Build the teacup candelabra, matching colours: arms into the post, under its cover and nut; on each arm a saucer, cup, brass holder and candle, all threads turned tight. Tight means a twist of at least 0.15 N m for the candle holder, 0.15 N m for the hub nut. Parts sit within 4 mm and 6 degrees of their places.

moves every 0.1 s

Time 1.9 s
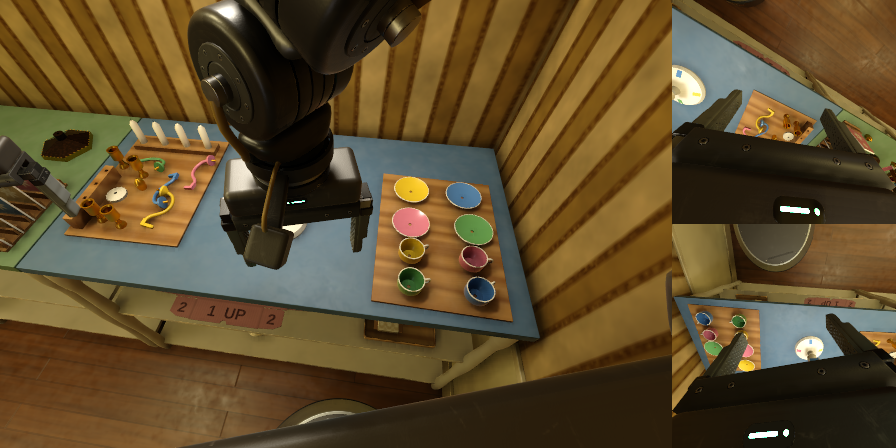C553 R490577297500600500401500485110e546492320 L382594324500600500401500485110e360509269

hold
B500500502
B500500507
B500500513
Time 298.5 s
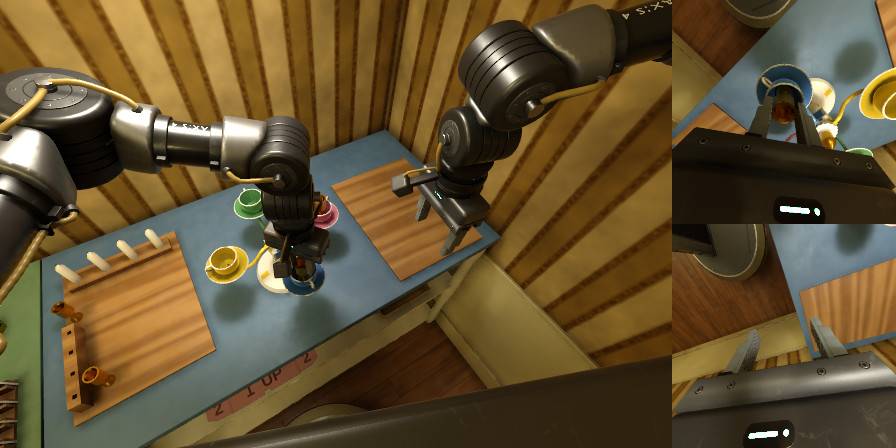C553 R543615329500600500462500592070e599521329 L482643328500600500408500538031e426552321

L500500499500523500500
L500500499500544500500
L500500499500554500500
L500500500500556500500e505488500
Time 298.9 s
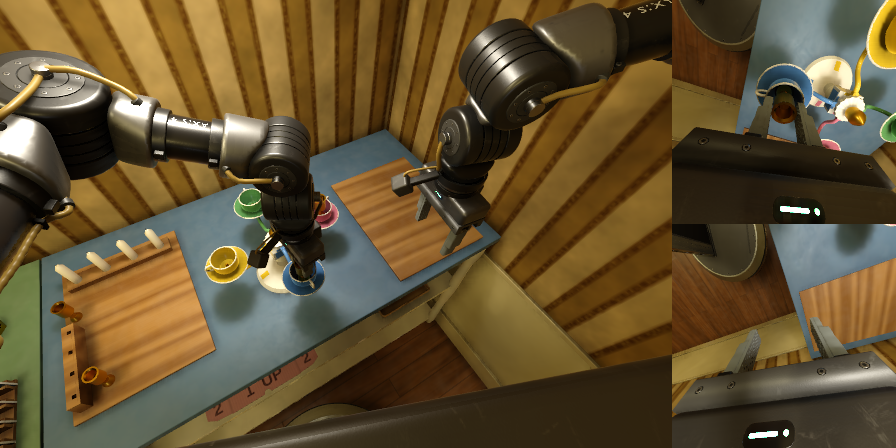C553 R543615329500600500462500592070e599521329 L482643328500600500448500585031e427548321

L500500500500557500500
L500500500500557500500
L500500500500557500500e508485499
L500500500500556500500
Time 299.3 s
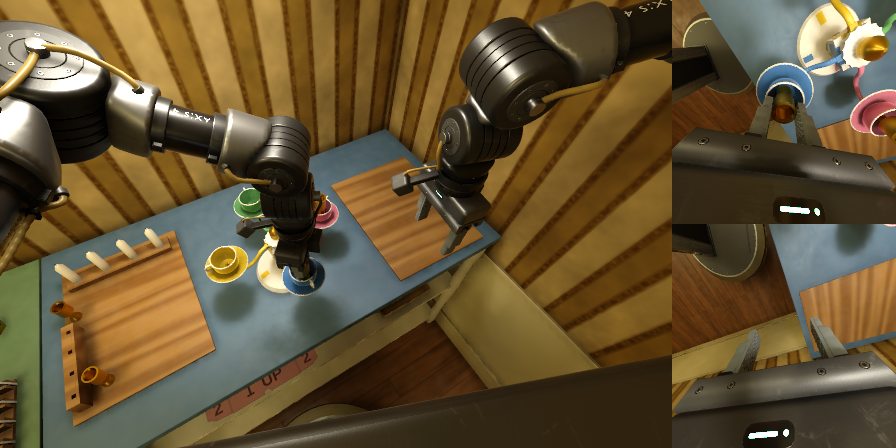C553 R543614329500600500462500592070e599520329 L482642328500600499528501596031e429541321

L500500500501557500500
L500500500501557500500
L500500500501557500500e508486499
L500500500501557500500
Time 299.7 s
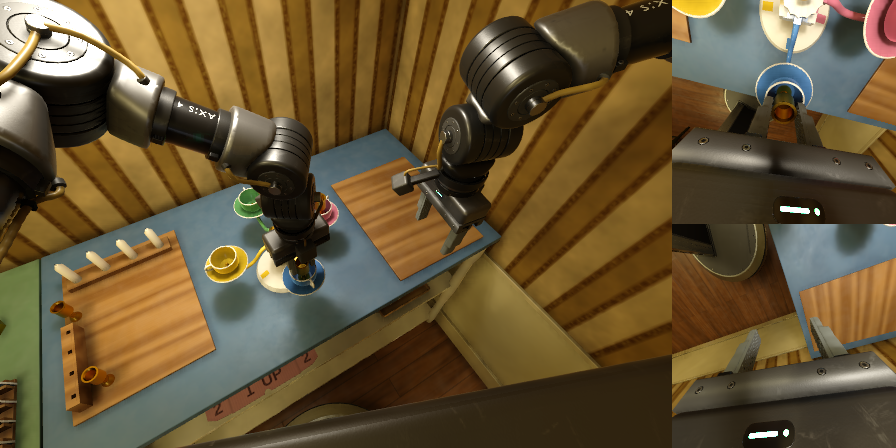C553 R543614329500600500462500592070e599521328 L482643328500600500590500543031e433537320

L500500500500556500500
L500500500500556499500
L500500500500557499500
L500500500500557500500e504494499
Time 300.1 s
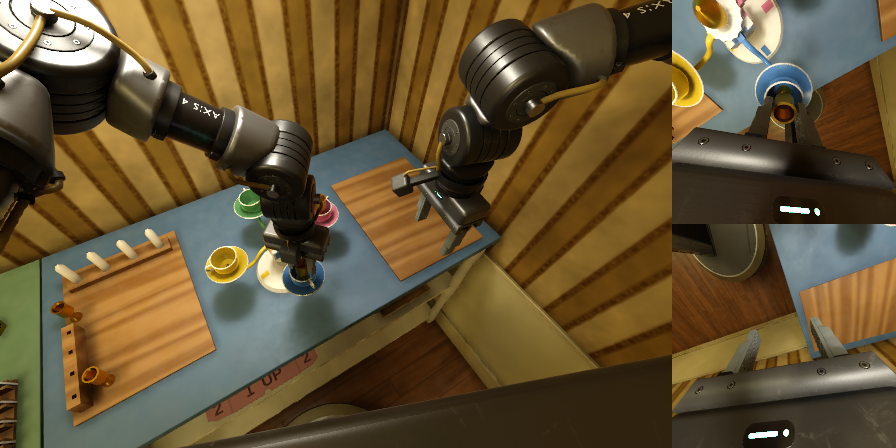C553 R543615329500600500462500592070e599521329 L482643328500600500593500462031e436532319

L500500500500556500500
L500500500500556499500e499500500
L500500500500557499500e498501500
L500500500500557500500e498502500
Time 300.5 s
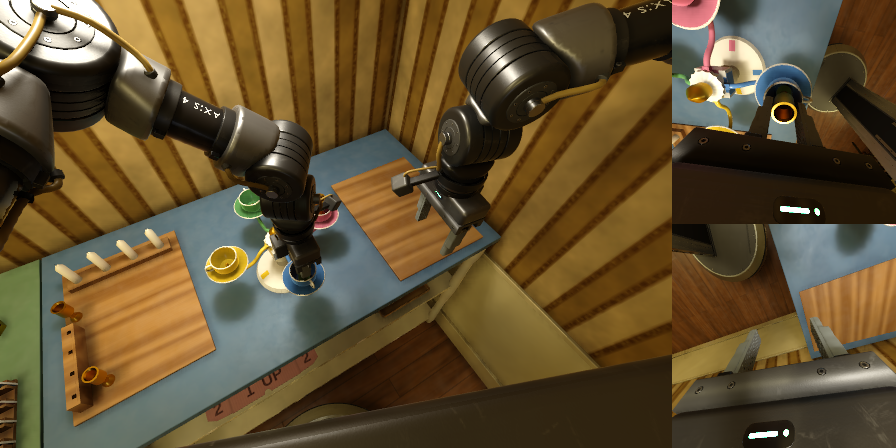C553 R543614329500600500462500592070e599521329 L482643328500600500535500406031e436531319

L500500500500556500500e499501500
L500500500500556500500e498503501
L500500500500557500500
L500500500500557499500e499500500
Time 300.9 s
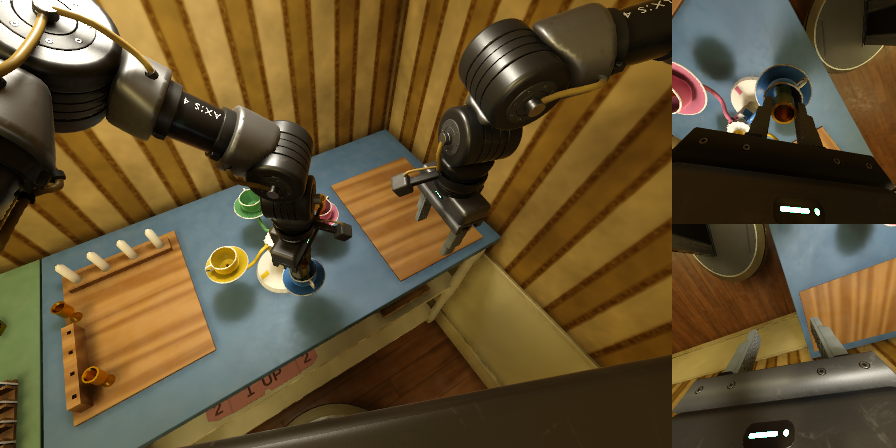C553 R543615329500600500462500592070e599521329 L482643328500600500454500411031e436532319

L500500499500556500500
L500500500500556500500
L500500499500557500500
L500500499500553500500
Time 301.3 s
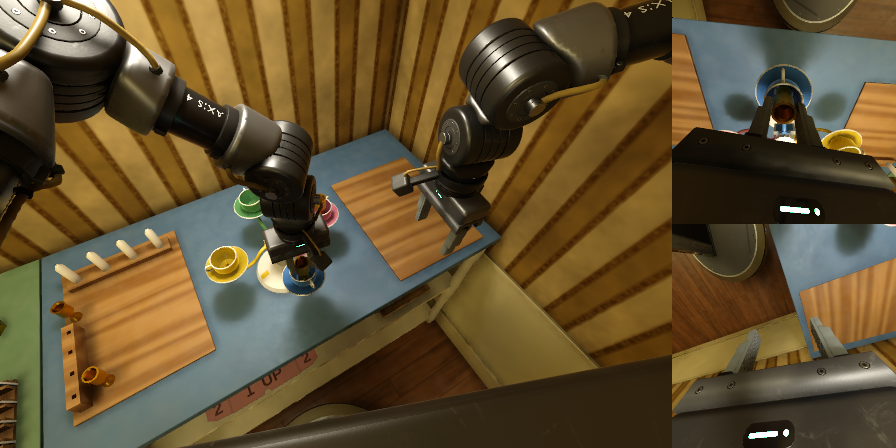C553 R543615329500600500462500592070e599521329 L482643328500600500404500473031e439529319

L500500500500534500500
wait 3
L500500499500500500510
L500500499500500500509
hold
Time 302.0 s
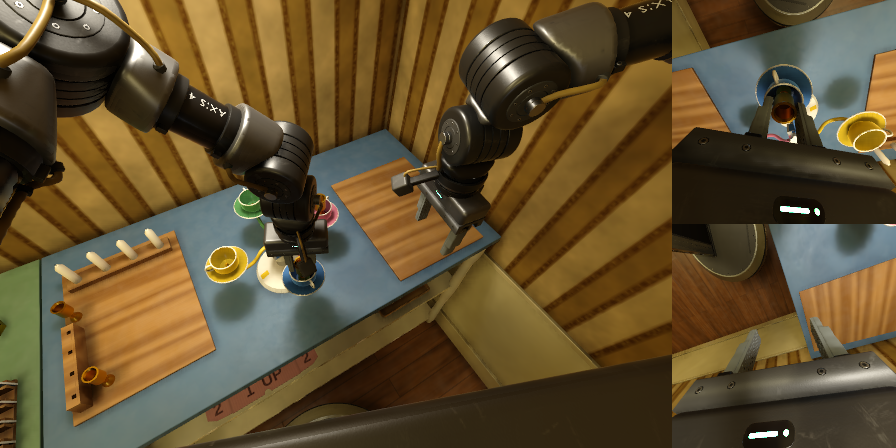C553 R543615329500600500462500592070e599521328 L482643328500600499400500493031e440527318

hold
hold
L500499500
L500499500500496500500
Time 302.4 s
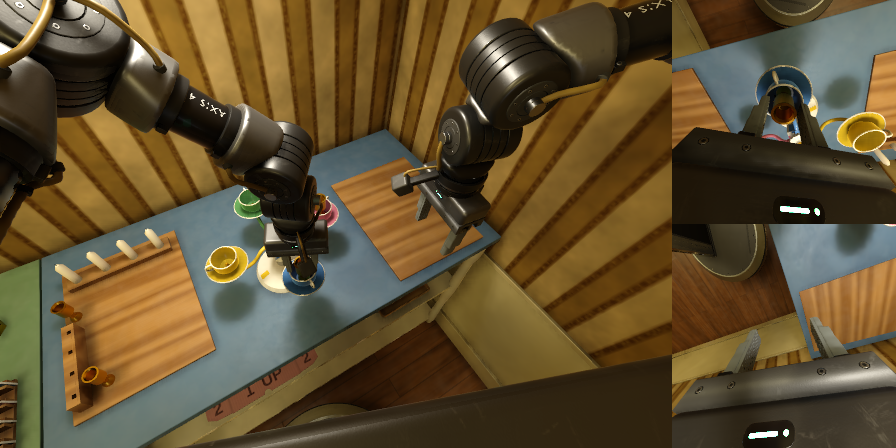C553 R543614329500600500462500592070e599521329 L482643328500600499400500493040e440527318

L500500501500477500500
L500500500500456500500
L500500500500445500500
L499500500500444500500
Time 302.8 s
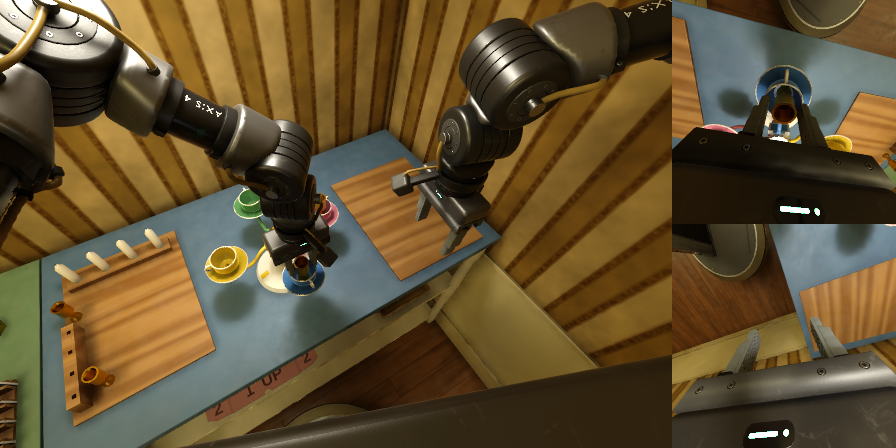C553 R543615329500600500462500592070e599521329 L482643328500600499417500444040e437531319

L500500500500443500500
L500500500500443500500
L500500500500443500500e492512502
L500500500500443500500
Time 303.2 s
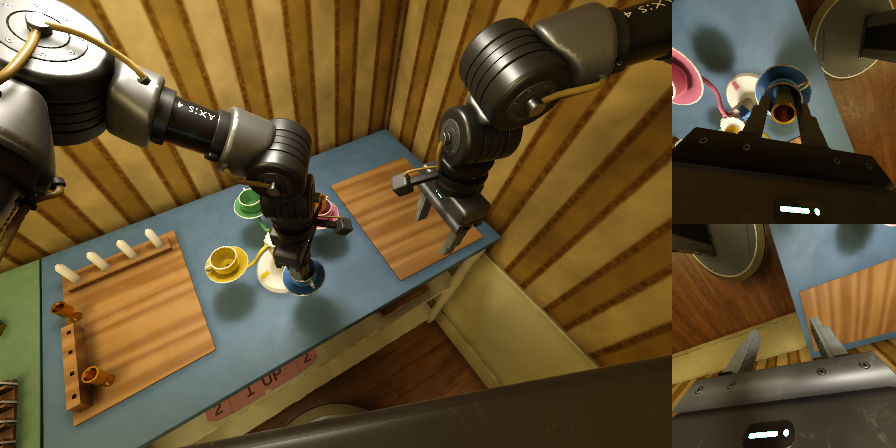C553 R543615329500600500462500592070e599521329 L482643328500600499486499401040e432537320

L500500500500443501500
L500501499500443501500
L500500500500443500500e493511501
L500500500500447500485
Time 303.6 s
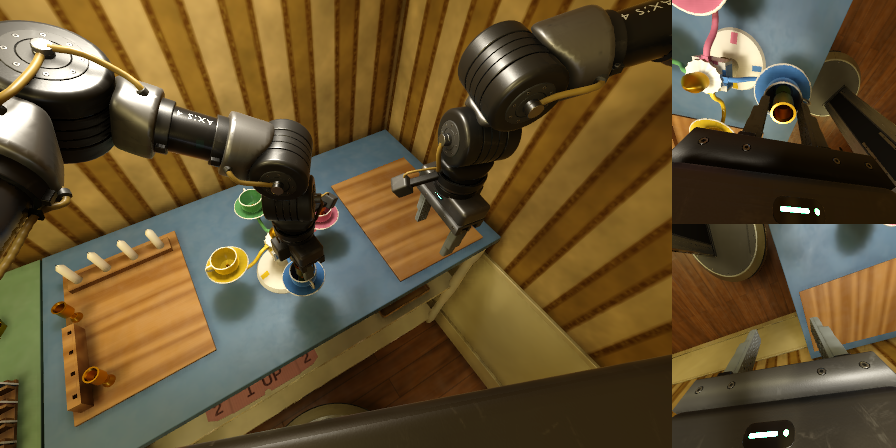C553 R543615329500600500462500592070e598521329 L482643328500600500563500423040e430543321

L499500500500466500500
L500500499500488500500
hold
hold
hold
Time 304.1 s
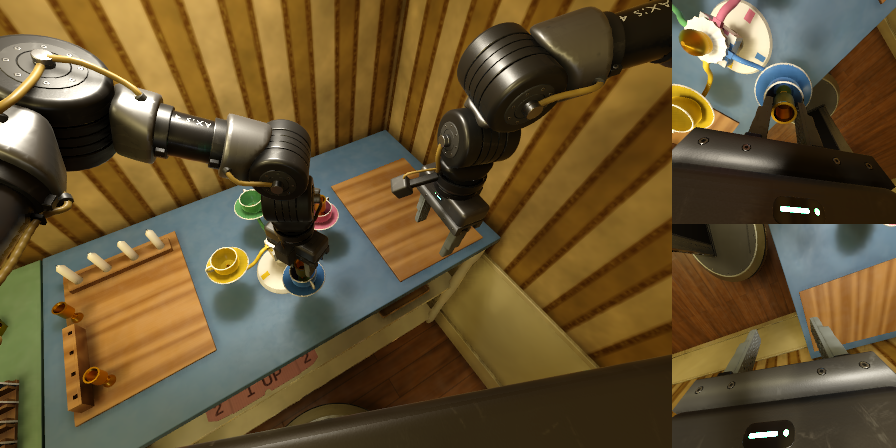C553 R543616329500600500462500592070e598522329 L482644328500600499584500445031e429545321

L500499500500503500500
L500499500500520500490
L501498500501539500500
L501497500501549500500
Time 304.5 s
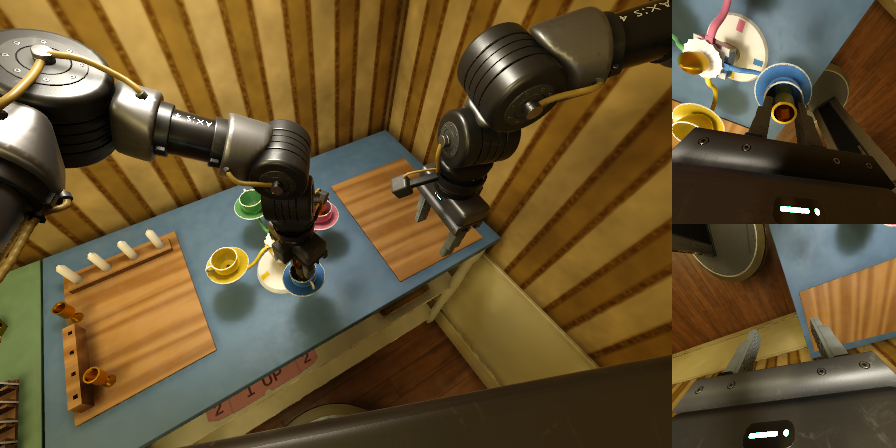C553 R543616329500600500462500592070e599522329 L482644328500600500565500424031e430543321

L501496500500551500500e508483498
L501496500500552500500
L501495500501551500500
L501495500501551500500
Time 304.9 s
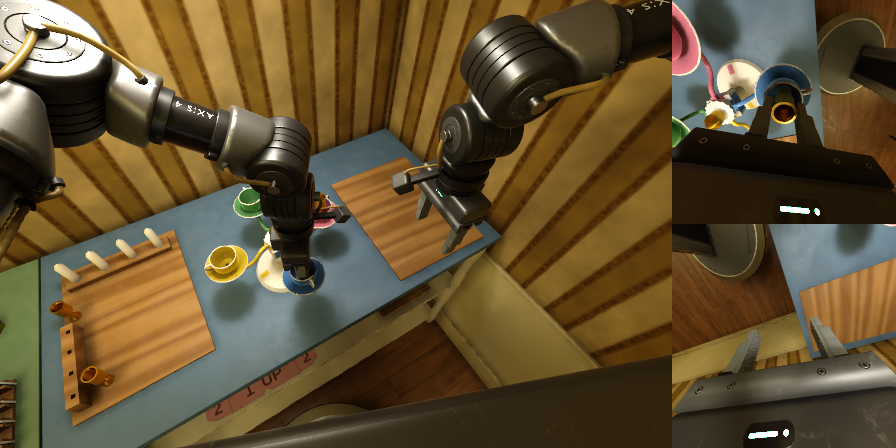C553 R543614329500600500462500592070e599520328 L482642328500600500496500400030e432536320

L501495500500551500500
L501495499500551500500
L501495499500551500500
L501496499500551500500e510484497
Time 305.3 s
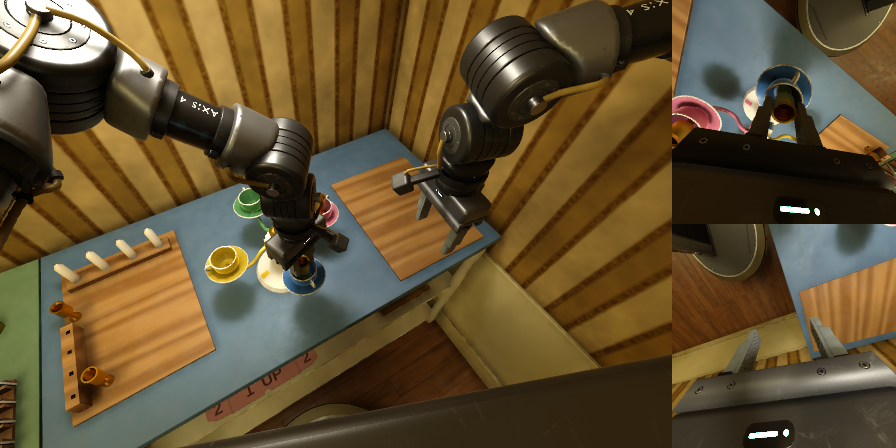C553 R543614329500600500462500592070e599520328 L482642328500600500429500429030e436532319

L500496499500548500500
L500497500500531500500
L500498500500513500500
L500498500
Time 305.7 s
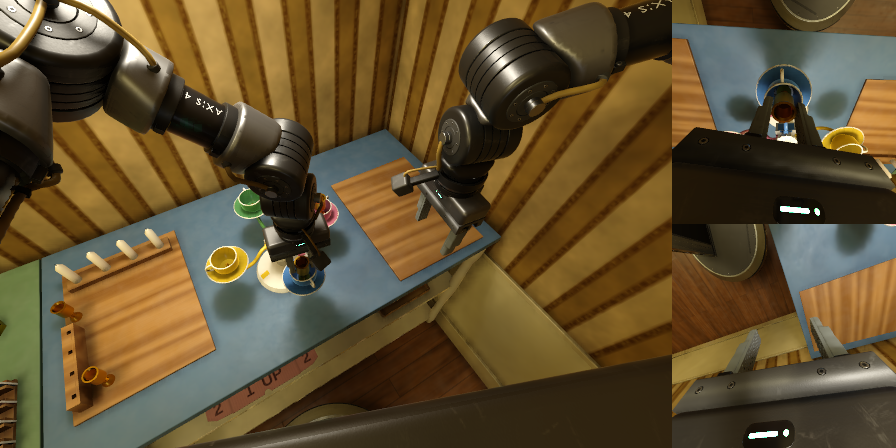C553 R543615329500600500462500592070e599521329 L482642328500600500405500468031e438528319

hold
L500498500500500500511
hold
hold
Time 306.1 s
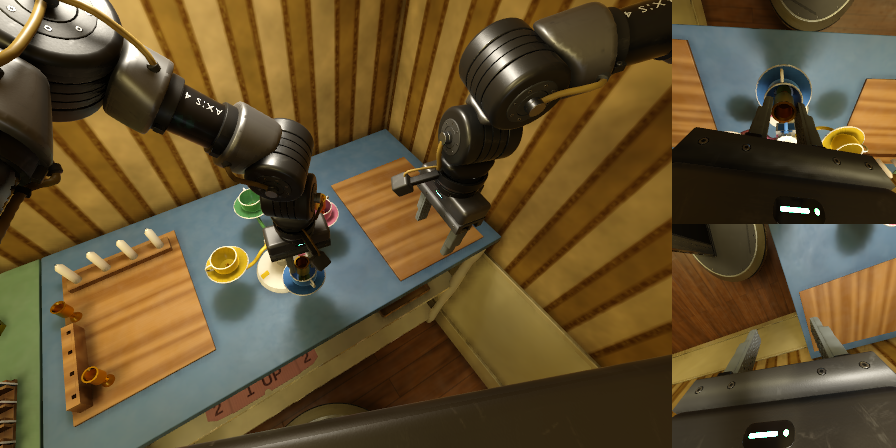C553 R543614329500600500462500592070e599521328 L482642328500600500405500468033e438528318

hold
L499497499
L499483500500497500500
L497468499500490500500
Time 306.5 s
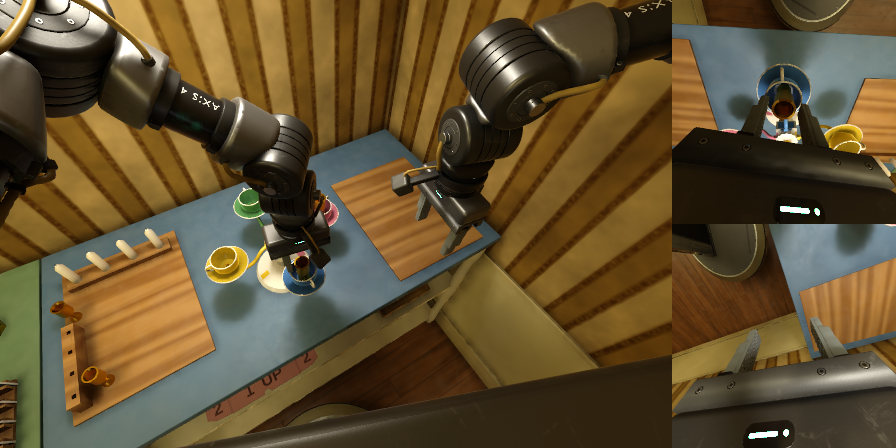C553 R543615329500600500462500592070e599521328 L482639328500600500406500466042e438526318

L484470492500476500500
L468482485500462500506
L456493482500456500500e455495495
L450497481499454500500e452497493
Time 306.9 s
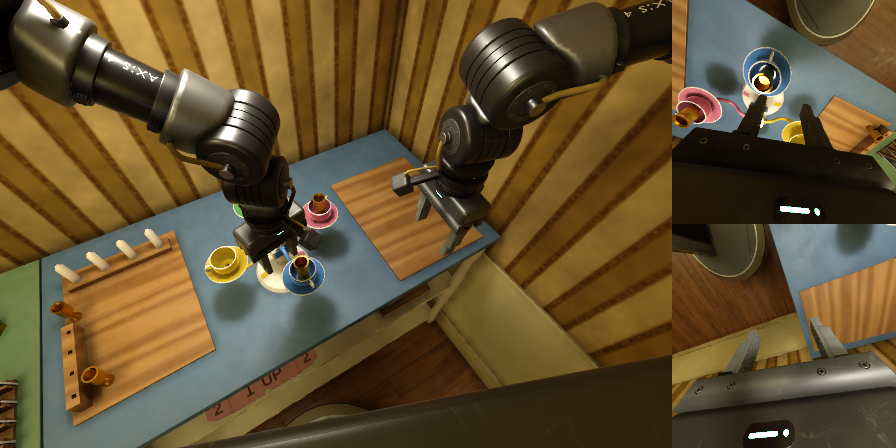C553 R543614329500600500462500592070e598521329 L470630324500600500432500427048e423520316

L449499479499453500500e450499490
L449500478500453500500e449501487
L450500478500453500500e443509484
L451499479499454500500e443512481
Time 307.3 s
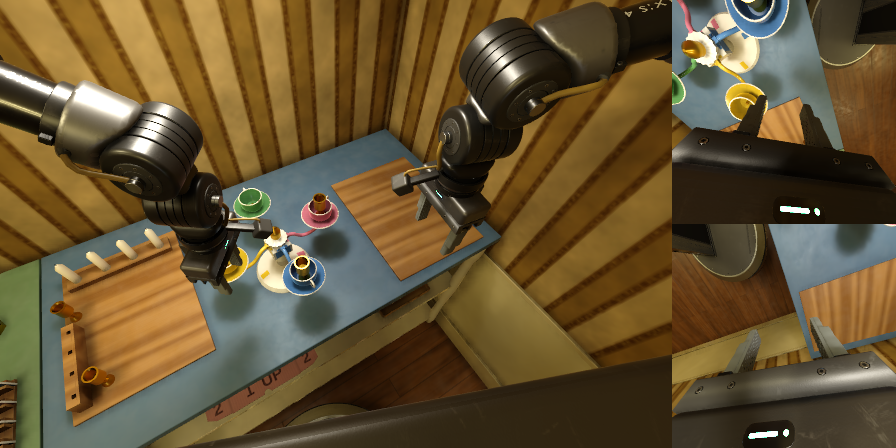C553 R543614329500600500462500592070e598521328 L449629315501600500494500400048e400521310

L449500479499455500500e444513476
L448501479500454501500e443515471
L449501478500454501500e446512466
L450500478499454500500e448512460
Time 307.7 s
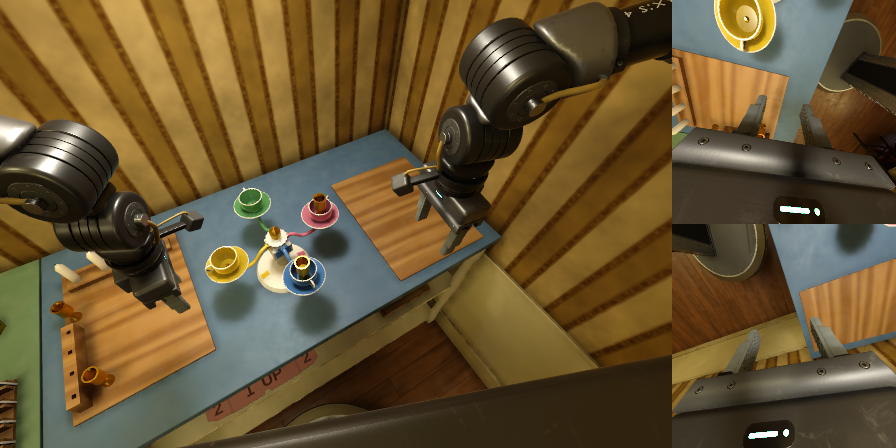C553 R543614329500600500462500592070e599521328 L427629306500600500558500419048e376526298

L450499479499454500500e448513454
L449500479500454501500
L449500479500454501500
L450500479500454500500
